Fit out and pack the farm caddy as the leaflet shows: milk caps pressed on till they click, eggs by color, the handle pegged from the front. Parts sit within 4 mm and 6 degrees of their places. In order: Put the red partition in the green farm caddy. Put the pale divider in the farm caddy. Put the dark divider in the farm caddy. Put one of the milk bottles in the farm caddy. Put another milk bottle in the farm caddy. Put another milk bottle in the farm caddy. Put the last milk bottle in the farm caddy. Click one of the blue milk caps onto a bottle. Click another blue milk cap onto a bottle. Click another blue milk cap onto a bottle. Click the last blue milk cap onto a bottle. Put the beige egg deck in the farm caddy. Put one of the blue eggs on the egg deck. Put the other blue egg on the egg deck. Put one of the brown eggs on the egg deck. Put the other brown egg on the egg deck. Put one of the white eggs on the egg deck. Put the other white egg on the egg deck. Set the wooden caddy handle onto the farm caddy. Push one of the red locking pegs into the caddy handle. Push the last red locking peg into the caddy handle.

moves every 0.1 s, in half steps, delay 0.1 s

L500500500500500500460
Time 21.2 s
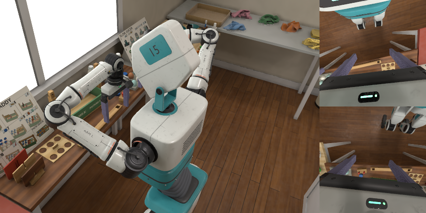C540 R500725577500600500446500416128e575652572 L467712491500600500446500416128e424664433

R503498495 L500500500500500500460
R508494483 L500500500500500500460
R514486466
R520478449
R522474437 L500500500500500500460
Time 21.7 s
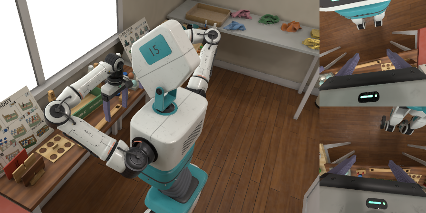C540 R503722570500600500446500416128e578652570 L467712491500600500446500416088e424664433

R525474436 L500500500500500500460
R522478448 L500500500500500500461
R514486464
R508494481
R503498495
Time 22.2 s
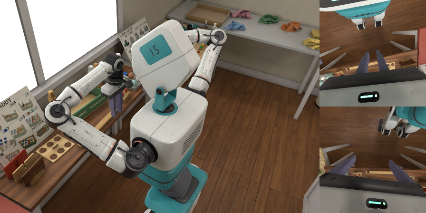C540 R507717558500600500446500416128e582650567 L467712491500600500446500416028e424664433

R500500498
R500500500500500500500
hold
R500500500 B501500498
B504500492
B508500484
B513500476
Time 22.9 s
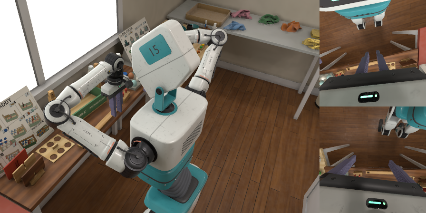C540 R508717558500600500445500416128e583650567 L467712492500600500445500416028e423664434

B517499469
L500500502 B521499462
R502500500 B524499455
B528499448
B531499443
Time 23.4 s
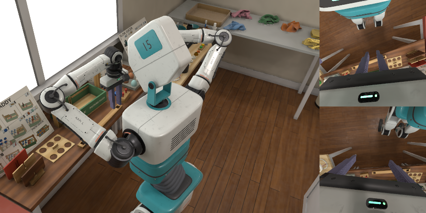C540 R515717567500600500433500426128e591650565 L464712509500600500433500425028e411664462

B533498438
B535497433
B538497428
B540498425
B541497422
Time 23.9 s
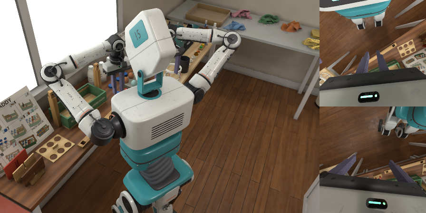C540 R529717581500600500416500445128e603650559 L465712538500600500417500445028e402664507

R502500500 L502500500 B542497421
L504500501 B543497420
B543497419
B543497419
B542497420
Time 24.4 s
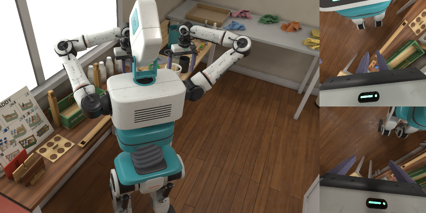C540 R551717592500600500404500473128e614650548 L476712571500600500404500473028e407664561

B541497422
B540497425
B538497429
B536498433
R500500500 B533498437
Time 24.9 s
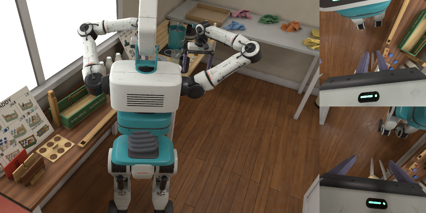C540 R573717596500600500400500502128e620650536 L495712597500600500400500502028e425664607

B531498442
B528499448
L500500500 B524499455
R498500500 L498500500 B520499462
B517500469
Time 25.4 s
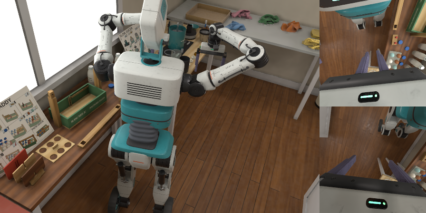C540 R589717595500600500403500523128e623650527 L513712612500600500403500522028e445664634

B513500476
B508500484
R498498500 L498500500 B504500491
R498498500 B501500499
B500500506
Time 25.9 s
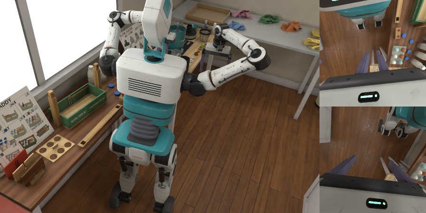C540 R594717594500600500404500529128e623650525 L519712615500600500404500529028e451664641

B500500513
B500500520
B500500526
B500500532
B501500539
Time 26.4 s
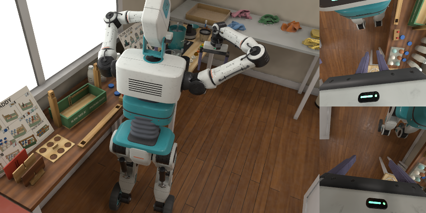C540 R590717599500600500403500523128e624650532 L515712616500600500403500523028e445664637

R500500502 L498500500 B501500545
B500500550
B500500555
B500500560
B500500565
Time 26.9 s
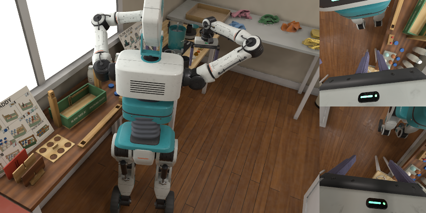C540 R577716616500600500400500503128e622649560 L499712617500600500400500503028e425664622

B500500569
R498500500 B500500572
B500500575
B500500577
B500500579
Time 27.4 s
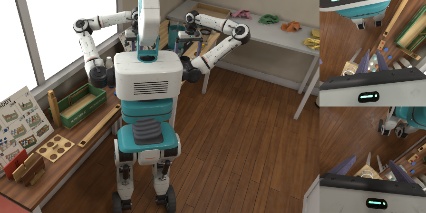C540 R553717634500600500403500476128e612649594 L478712614500600500403500475028e405664597

B500500581
B500500582
B500500583
B500500582
B500500581
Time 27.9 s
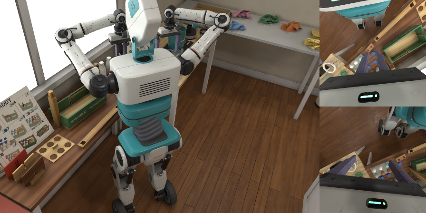C540 R521717646500600500416500446128e590649626 L456712603500600500416500446028e392664564

B500500580
B500500579
B500500576
B500500573
B500500570
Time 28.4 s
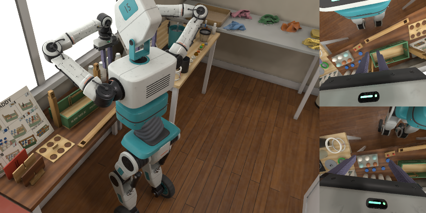C540 R489717647500600500436500424128e561649648 L440712586500600500436500423028e390664531

B500500566
B500500562
B500500557
B500500552
B500500546
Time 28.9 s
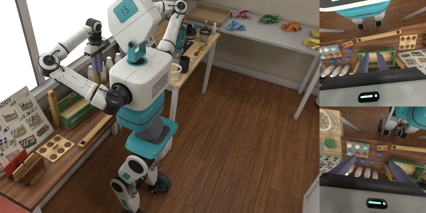C540 R464717640500600500456500410128e534649659 L431712570500600500456500410028e396664505

B500500540
B500500535
R502500500 B500500529
B500500522
B500500515
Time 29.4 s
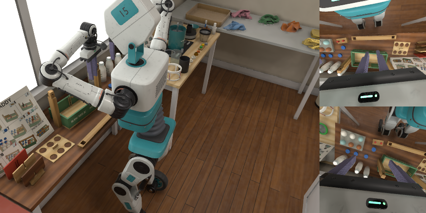C540 R451717634500600500468500405128e521649662 L428712561500600500468500405028e400664493

R502500502 L500500502 B500500508
hold
hold
hold
hold
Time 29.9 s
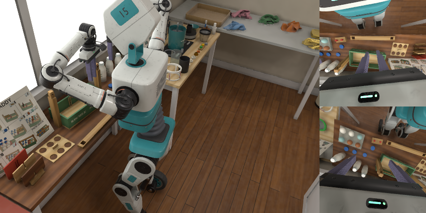C540 R449717633500600500471500404128e518650663 L427712559500600500471500404028e402664491

L489506487500494500500e502492480
L475514472500488500500e504490456
L458524450500480500500e501506433
L443534434500470500500e496524417
L431540421500466500500e498536407
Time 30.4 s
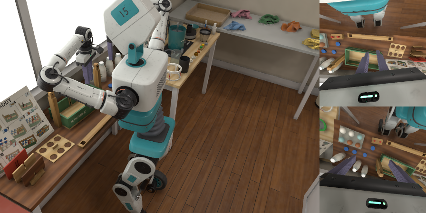C540 R449717633500600500471500404128e518650663 L420716551500600500483500401028e402666477

L428542416500464500500e505540405
L427542414500462500500e514540409
L426542416498462500500e519538414
L426544416498462500500
L426544416498462502500
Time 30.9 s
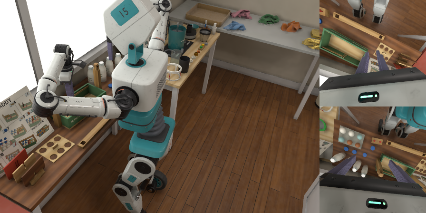C540 R449717633500600500471500404128e518650663 L402727530501600501515501401028e405675456

L427542414500464502500
L427542414500464502500
L425542416498462502500
L424542418498462502500
L426542416500464502500e523518470
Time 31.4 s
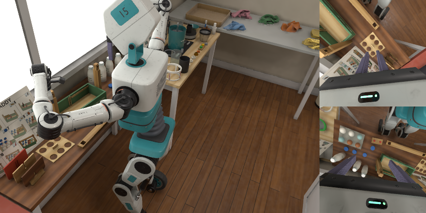C540 R449717633500600500471500404128e518650663 L379740504501600500553500415028e414687437

L426544416500464502500e520514476
L425542416500462502500e514514483
L425542416500462502500
L424542418500462502500
L426544418498464502500
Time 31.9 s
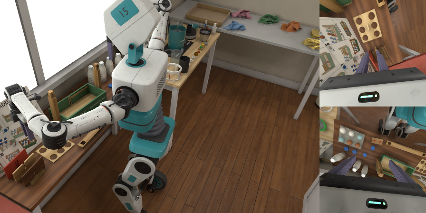C540 R449717633500600500471500404128e518650663 L361751482501600501577500436028e417690433

L433544426498468502500
L442542438500472502500
L458534458500480502500
L474524478499488504500
L487512493
